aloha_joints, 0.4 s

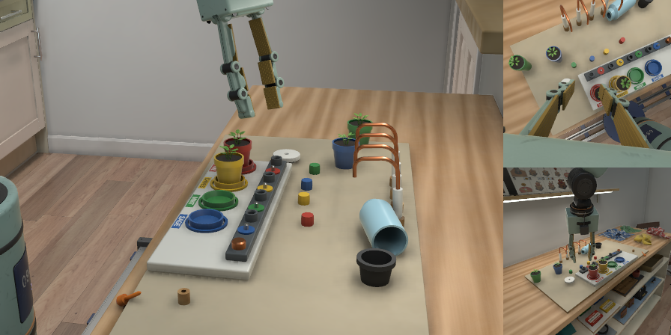R joints -16 14 129 -31 34 94, 590 57 1011, 19 -25 -95, -80 -60 0, 65. Torso joints 31. Base. Camera 348 -1257 1412, 16 91 -37, 98 -17 -1
[-0.276, 0.236, 2.256, -0.535, 0.599, 1.640, 0.37, 0.031, 0.000, 0.000, 0.000]

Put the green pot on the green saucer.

[-0.235, 0.372, 2.008, -0.266, 0.706, 1.419, 0.37, 0.031, 0.000, 0.000, 0.000]
